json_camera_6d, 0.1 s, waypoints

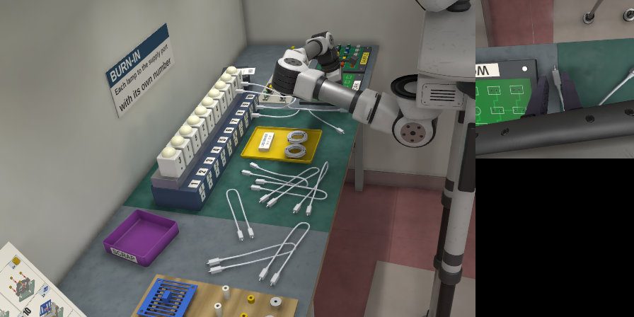R 383 -222 1798, 43 78 46, -16 57 -81, 20. Base. Camera 926, -13 -82 -56
{"arm": {"position": [0.383, -0.222, 1.798], "rotation": [0.889, -0.271, -0.368, -0.162, 0.567, -0.808], "gripper": 0.020}, "base": [0.000, 0.000, 0.000]}

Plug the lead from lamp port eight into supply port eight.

{"arm": {"position": [0.381, -0.206, 1.811], "rotation": [0.889, -0.260, -0.376, -0.174, 0.568, -0.804], "gripper": 0.020}, "base": [0.000, 0.000, 0.000]}
